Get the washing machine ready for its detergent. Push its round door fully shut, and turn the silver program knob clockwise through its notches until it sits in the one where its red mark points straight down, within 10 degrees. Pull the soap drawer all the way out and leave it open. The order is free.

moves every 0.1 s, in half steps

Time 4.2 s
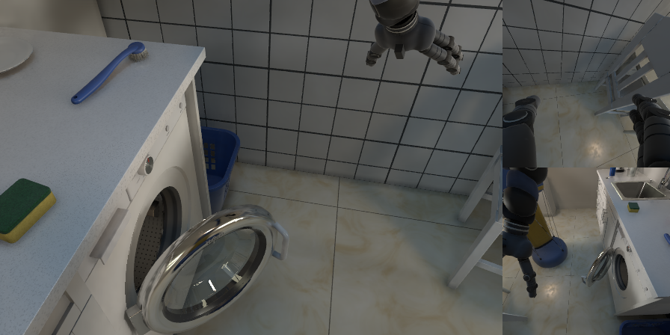C545 R586608447548573549585476452152t500408677i515590678m485590678e627475396

R500496498t500501500i500499500m500499500
R494500494500498502500t500509500i500491500m500491500
R489504487500494504500t500512500i500488500m500488500e494494496
R481514479501488508500t500511500i500489500m500489500e498492496
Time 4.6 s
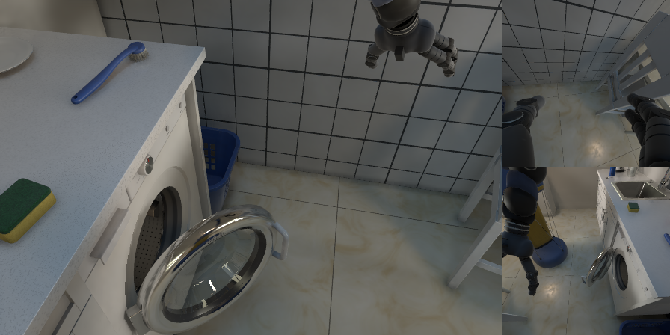C545 R585609446546574550586477454143t500416677i515582679m485582679e626474395

R468526468501480512500t500508499i500490499m500490499e512500503
R457540457501472518500t500507499i500489499m500489499e521510510
R446552446501466520500t500506500i500489500m500489500
R438558439501464520500t500506500i500488500m500488500
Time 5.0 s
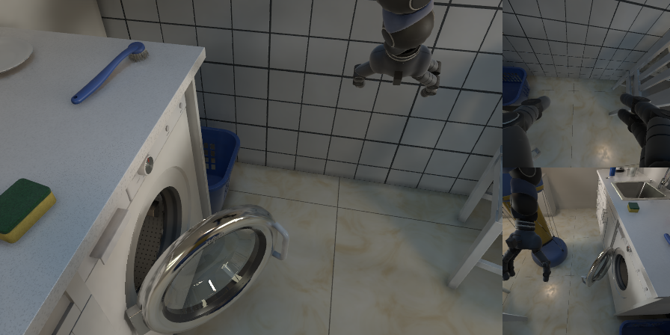C545 R576617438528577557595488471120t500426676i515568678m485568678e628474396

R434562437499464516500t500507500i500488500m500488500e516552523
R430562435501464514500t500508500i500488500m500488500e522580532
R432564437501466512500t500508500i500488500m500488500e518590531
R432564437503468512500t500509500i500488500m500488500e516604531
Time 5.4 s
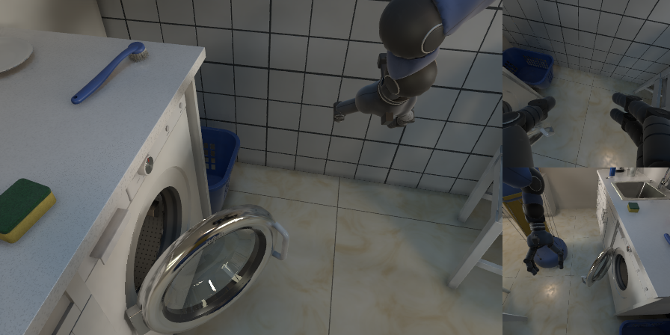C545 R562631425506579562600497495098t500435677i515554678m485554678e630488400

R432562437503468510500t500509500i500490500m500490500e506598525
R432564437505468510500t500510500i500495500m500495500e503604520
R430564437505470508500t500510500i500497500m500497500e501604516
R430564437505470508500t500510500i500498500m500498500
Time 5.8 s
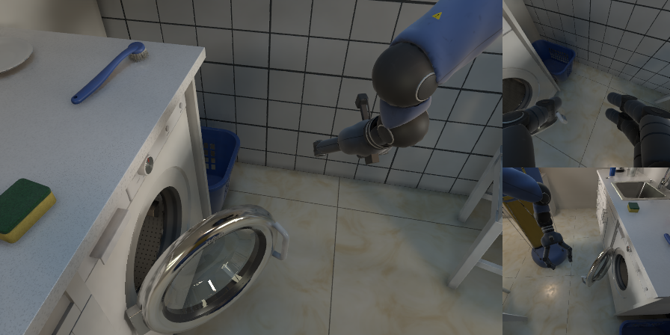C545 R545646411486577563598503519076t500448677i515546678m485546678e628508404

R430566437507470509500t500502500i500497500m500497500e489596507
R432566437510472507500t500511499i500489499m500489499e490602503
R432566437508472507500t500503500i500498500m500498500e490596499
R430564437510472507500t500513498i500493499m500493499e494596498
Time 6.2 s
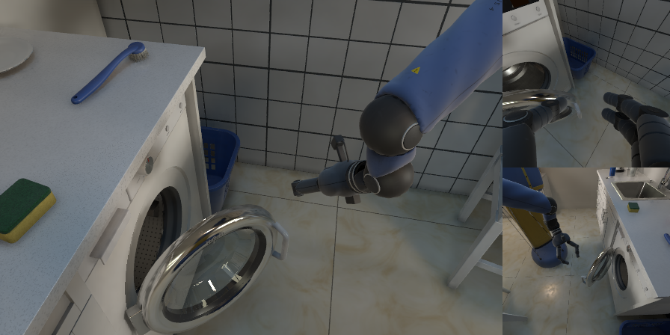C545 R530660398470572562592505538062t500455676i515539678m485539678e623526404

R432568437510472507500t500499500i500505500m500505500e486582493
R430562439510472507500e485566491
R430564437510474507500e467552486
R430566441512474507500e453542481
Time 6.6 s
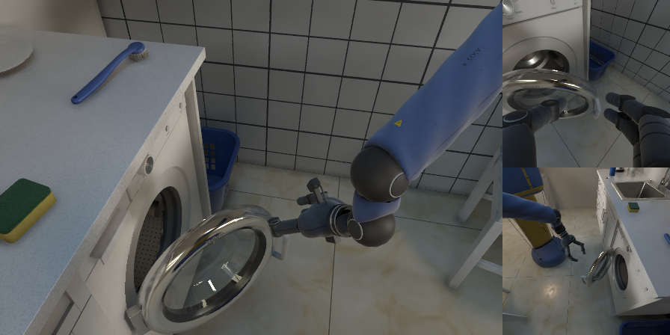C545 R515674386457567561584504555066t500455676i515543678m485543678e617543401

R428568445512474507500e436530473
R425566461507478509500e440528474
R423560480505484510500e448532474
R430550503503486510500e469536480
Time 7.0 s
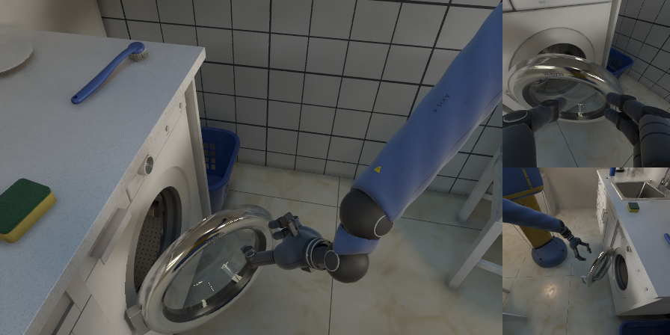C545 R501686380447561559577504564066t500455676i515544678m485544678e607553396

R440536520501486508500e491532489
R455518535502486506500e510522499
R465510544502486506500e518516503
R466504558502484504500e510494505
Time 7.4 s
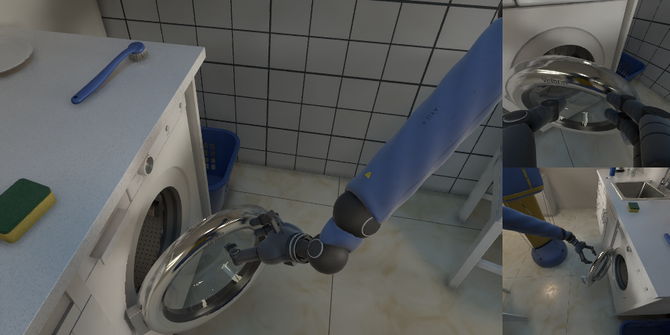C545 R490692387439558554570507571066t500455676i515543677m485544678e608559395

R463502572502480504500e514494507
R454498581502478504500i500501501e516492507
R454500579502476504500e504496502
R449496575502474504500e504504500
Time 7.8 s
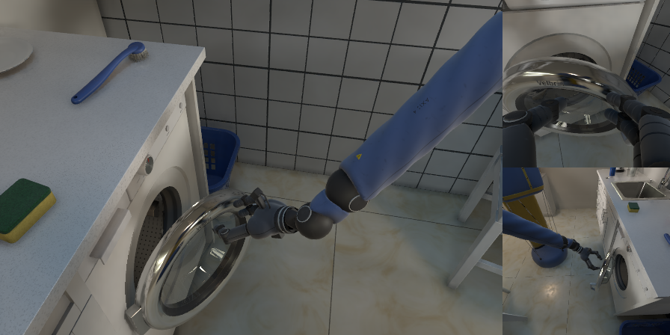C545 R480693402430556545558507581067t500455676i515544678m485544678e609557396

R445496568502476502500e506520496
R447498564502478502500e498524494
R446496556502478504500e481516489
R448498548502480502500
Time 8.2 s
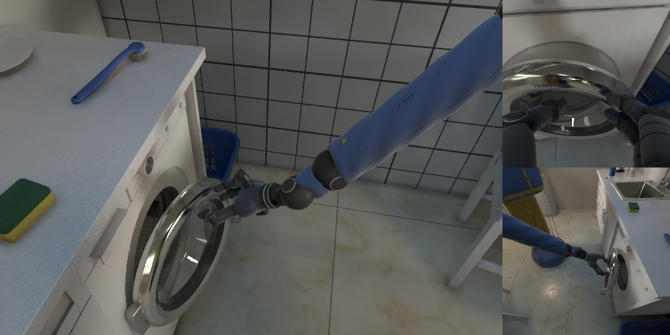C545 R468693415423555534544507589067t500455676i515544678m485544678e608560395

R451496541502484502500
R458496533500486502500
R464498527500488502500
R470496520500490502500
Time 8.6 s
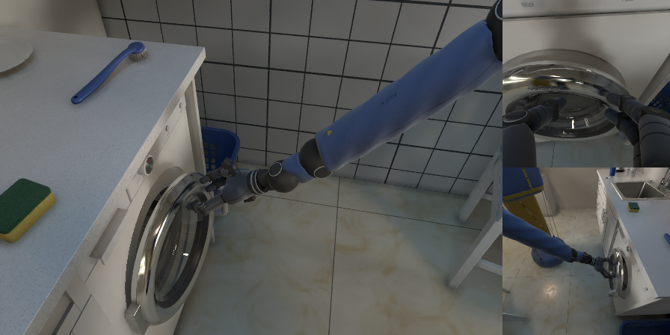C545 R460693421420554527536508593067t500455676i515544678m485544678e602562392

R477498512
R487496509502496500500
hold
hold
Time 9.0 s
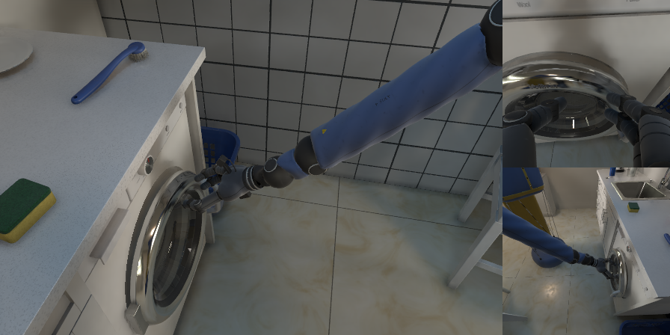C545 R457693423419553524533507594067t500455676i515544678m485544678e600564390

hold
hold
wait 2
R498496498
hold
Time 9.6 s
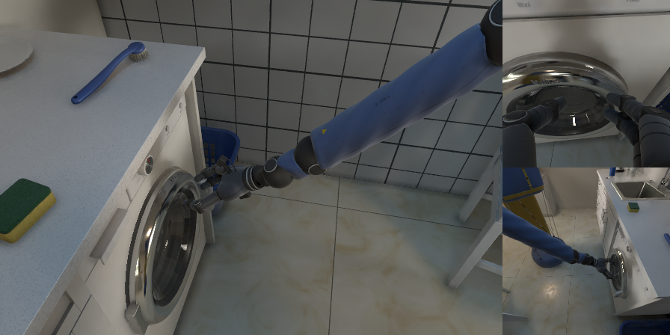C545 R457692423419553524533507594067t500455676i515544678m485544678e600564390

hold
R500496498
R498496498
R494496500
R490498499
R488498501
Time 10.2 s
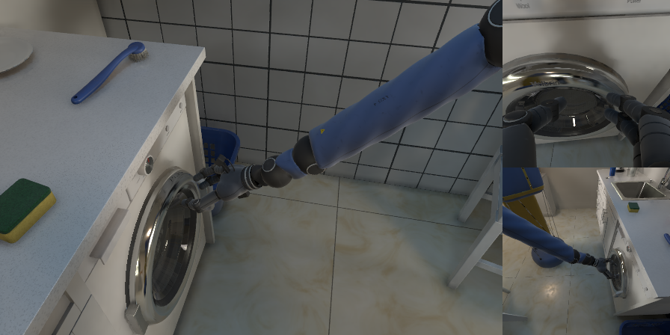C545 R456692423419553524533507594067t500455676i515544678m485544678e599564390

R488498499
R488496499
R488496499
R488496501
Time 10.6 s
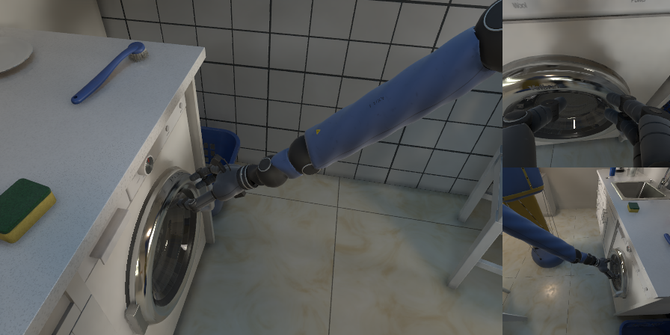C545 R453692424419553524533507594067t500455676i515544678m485544678e598565389

R488498501
R488498501
R488496501
R500496498
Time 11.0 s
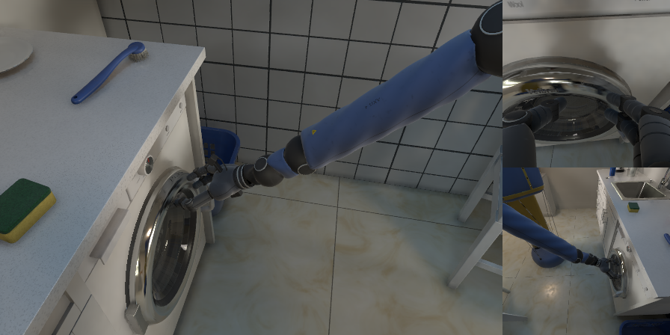C545 R451693424419553524532507594067t500455676i515544678m485544678e596566388

hold
hold
hold
hold
hold
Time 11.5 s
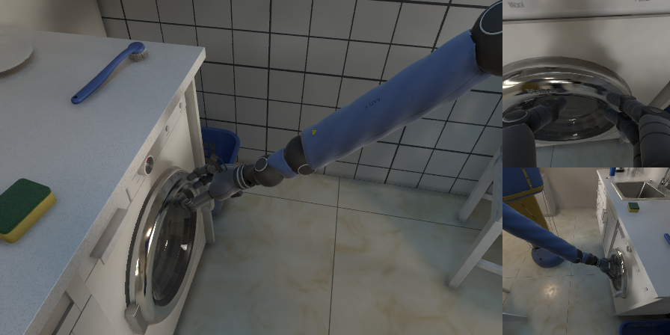C545 R452692424419553524532507594067t500455676i515544678m485544678e596566388

R519476489493506510500i500499500
R537454481485510519500t500501501
R550442476480510525500
R542440471478510528500
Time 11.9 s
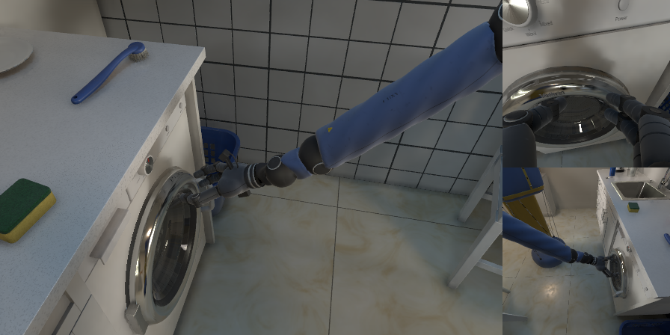C545 R458685421415547524536519591066t500455677i515544678m485544678e607564393

R526444472476508530500
R508448473476506530500
R494450473474504530500
R486452473474504530500
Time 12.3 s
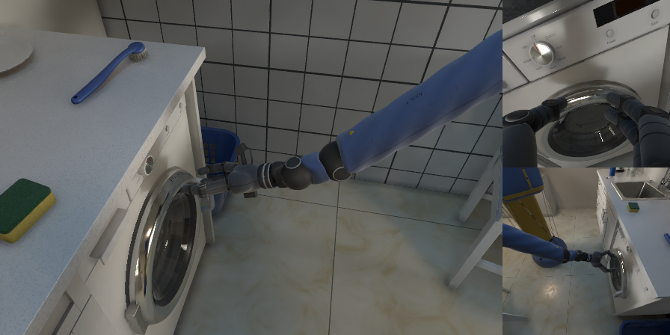C545 R460674415408533522535542583066t500456677i515543678m485544678e618567396

R484452473474504530500
R482454471474504530500
R482452473474504530500
R482454473476504530500e503546482
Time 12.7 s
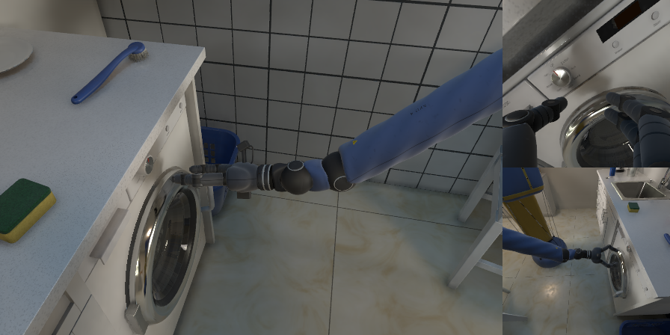C545 R457664410404518520527564572066t500456677i515543678m485544678e622575395

R482454473476504530500
R484458473476504528500
R487462479480504525500
R491472483485502517500
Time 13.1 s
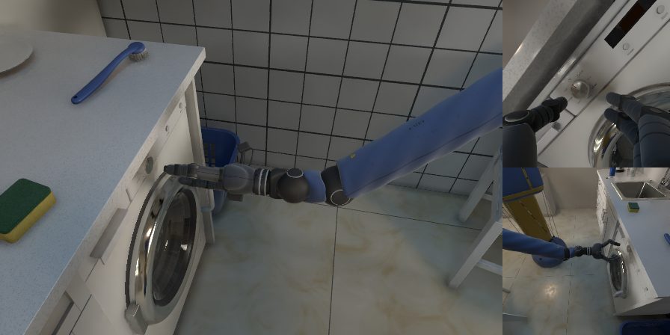C545 R453656405402503521516579559066t500456677i515543678m485544678e622583392

R495484490493502510500
R496494494498500506500
R498498496500500502500
hold
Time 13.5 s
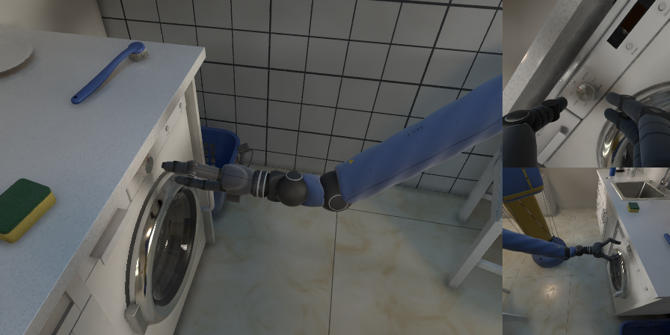C545 R453654404402500522512582556066t500456677i515543678m485544678e622585390

hold
hold
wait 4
R492496497
R480496499
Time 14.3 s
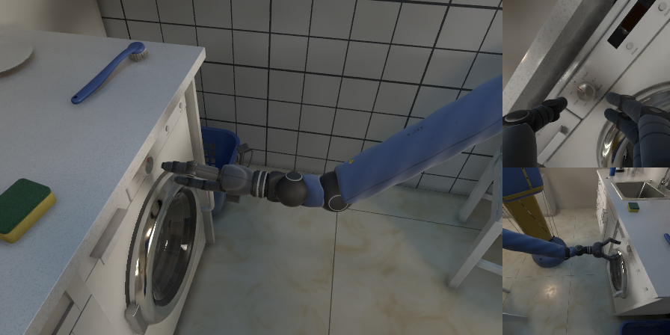C545 R452654404402500522512582556066t500456677i515543678m485544678e622585390

R462496501
R450498504t500502500i500497500m500497501
R443496508t500504499m500498500
R443494506500500500500m500497500
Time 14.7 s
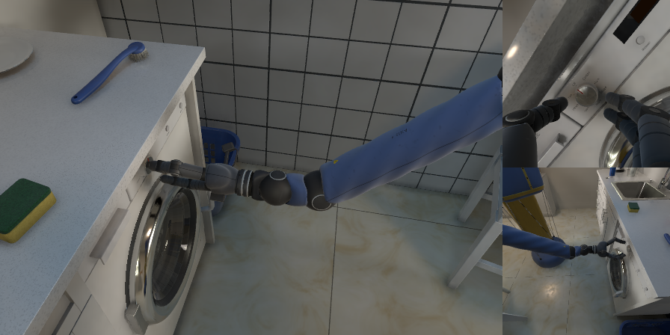C545 R444654405402500522512582556064t500456677i515542678m485543678e614587387

R460496503i500498500
R476498500t500507499i500494499m500494499
Rt500501500i500498499m500499500
R496496498t500507499i500494499m500495500
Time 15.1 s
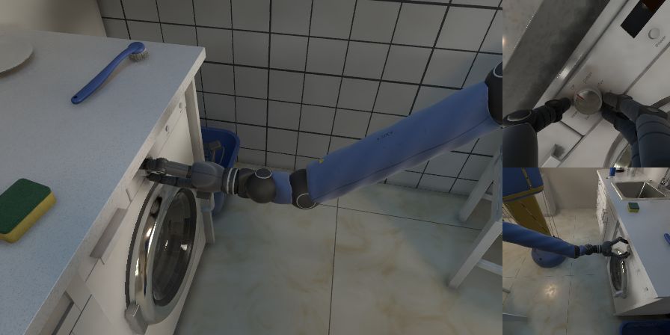C545 R436653406402500521512582556053t500463676i515538678m485538677e609588384

Rt500498501i500500501m500500501
Rt500503501i500497501m500497501
Rt500503501i500490501m500490501
Rt500505500i500495500m500489500
Rt500505500i500500499m500494500
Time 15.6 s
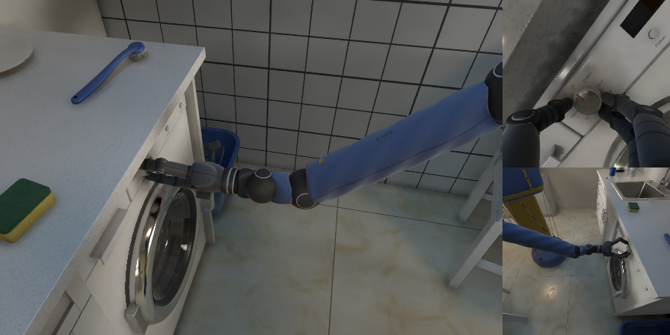C545 R436653406402500522512582556046t500466677i515534679m485533679e609588384

Rt500502500m500496499
Rt500505498i500492498m500496498
Rt500510497i500486497m500491497
Rt500514496i500483497m500488497
R500496498498500500500
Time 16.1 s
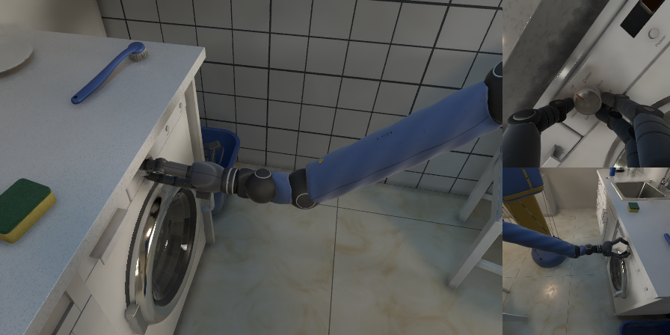C545 R436653406402500522512582556039t500469676i515533678m485526678e608588384

R500496498484500503500m500490497
R500496498465500508500t500509498i500489498m500494499e507518492
R500496498441500514500
R500496498422498519500t500510497m500494498
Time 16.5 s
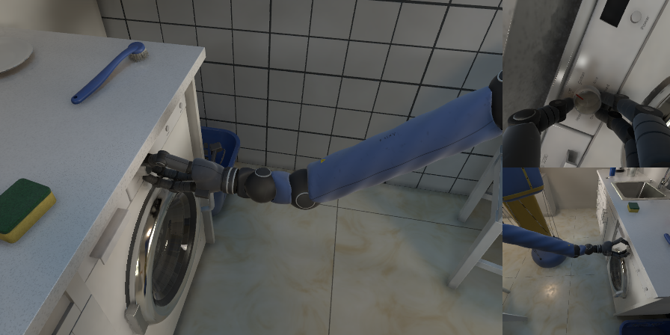C545 R436653406402500521506596527039t500468677i515533678m485526678e611591383

R500498498412500520500t500512496i500488497m500493497
R500498498408500521500t500514496i500487497m500492498
R500500498406500521500t500515496i500487497m500493498e522552475
R500502498404500521500
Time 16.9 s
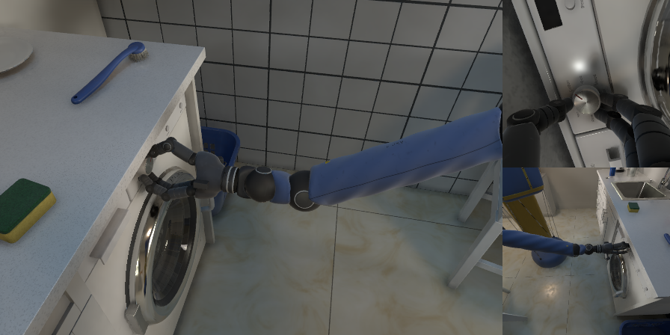C545 R436652406402500521491591460038t500467677i515531678m485525677e617601379

R500502498402500521500
R500504498404500521500
R500506496404498521500
R498506496406498521500
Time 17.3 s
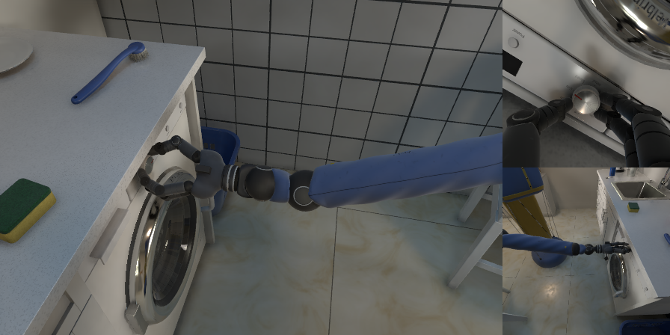C545 R436652407402499521481550415039t500467677i515531678m485524677e622612373

R498508494404500519500
R499508492404500519500e505548458
R499508492404498521500
R499508490406498521500
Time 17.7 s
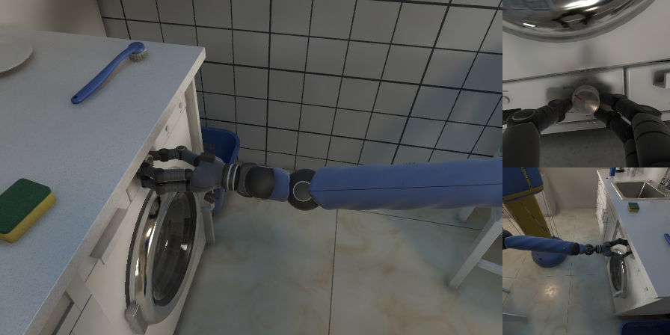C545 R436652408402499522479472406039t500467677i515531678m485524677e624622365

R499508488406498519500
R497508486414498518500
R497508486431498515500
R497506484447498512500m500493497
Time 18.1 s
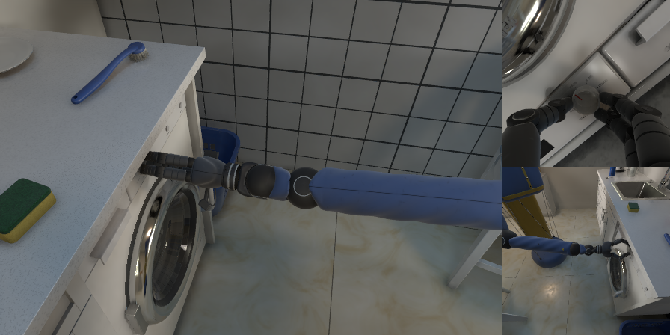C545 R437652408402500522486424437039t500467677i515531678m485524677e624630356

R497504484470498506500
R497504482
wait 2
Rt500508498i500494499m500496499
R499504482t500501500i500499500m500500501
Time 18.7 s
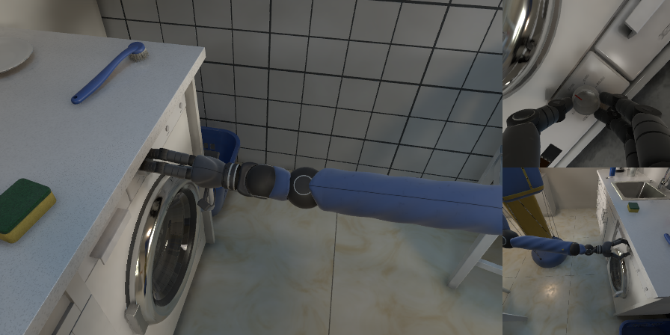C545 R437652408403500522487418444039t500466677i515531678m485524677e624632353

R501504480t500499500i500502500m500502500
Rt500498500i500503500m500503500
R501500488t500497500i500505500m500503499
R502498494t500495500i500507500m500509500
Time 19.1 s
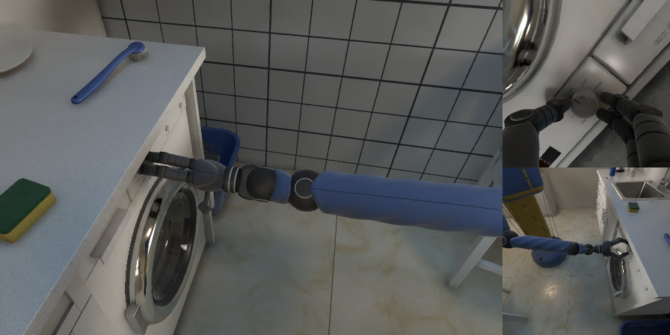C545 R437653406402500521488418444045t500463677i515533678m485528678e625633353

R513498493t500495499m500511500
R523498490500500500500t500497499m500508500
R540500477496500502500t500501499m500504500
R547500459490500503500t500502500e553522488
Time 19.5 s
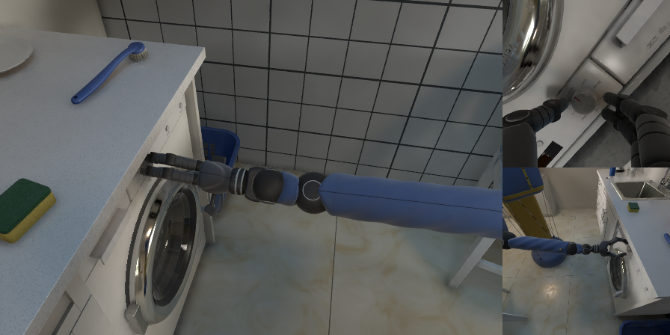C545 R442653404402500521488417445058t500458676i515539678m485538678e630635352

R531506436479500507500
R500506418469498508500t500503500i500495499m500496500
R481512408465498508500t500505500i500495500
R476512410465500510500t500503500i500498500m500498500
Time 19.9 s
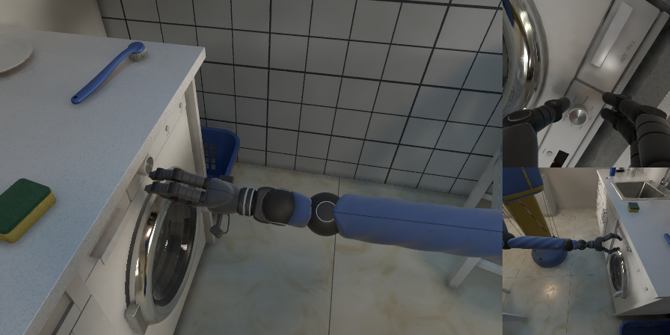C545 R445655391402501521491409460054t500461676i515537678m485537678e635642343

R476512410463500509500t500509498i500494499m500494499
R475512408463500509500t500502500i500498500m500498500
R466508411465500508500t500508499i500493499m500494499
R456512415469500508500t500500501i500499501m500499501
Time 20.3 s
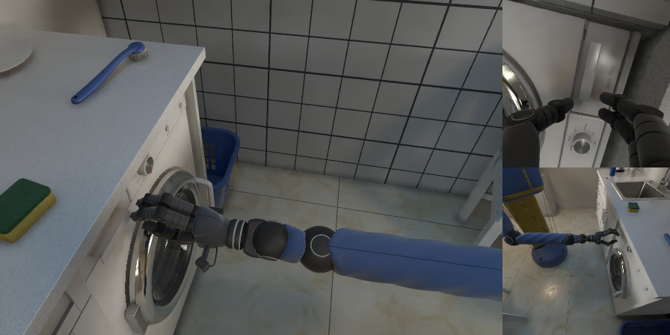C545 R439658370402500521497401488042t500467676i515532678m485532677e631650328

R447508434478500504500t500502500i500498500m500498500
R443506460488500503500t500501501i500498501m500499501e444496476
R453500481t500503500i500497500m500498500e452490495
R469502490t500509497i500492498m500493498
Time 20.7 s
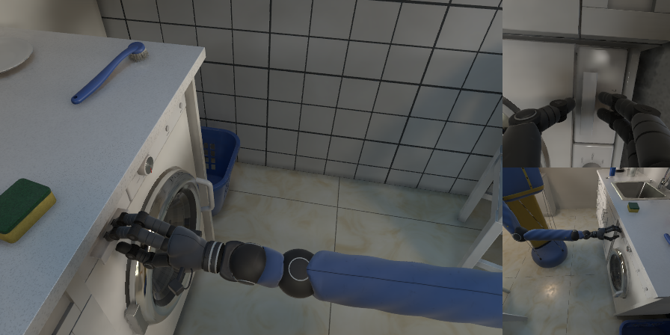C545 R428660361402499521501400500037t500470676i515529678m485530678e620650321

R484498493t500502500i500498500m500498500
Rt500498501i500501501
Ri500503501
Rt500502501i500496500m500497501
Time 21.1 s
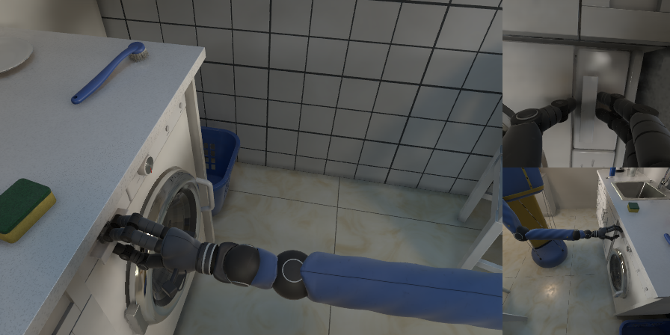C545 R426660360402500521500400500034t500471676i515528678m485528678e618650320

Rt500512500i500487500m500489500
Rm500488500
Rt500500499i500499499m500499499
Rt500501498i500497497m500497498
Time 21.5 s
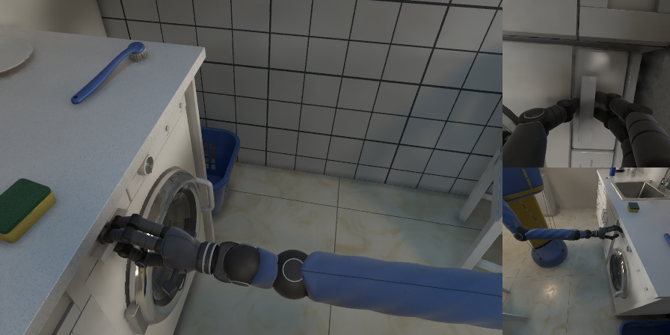C545 R426659360402499521501400499020t500480677i515522680m485522679e618650320

Rt500509495i500491495m500492496
Rt500515493i500486494m500487495
R508502497
R518502495t500514495i500484495m500485495
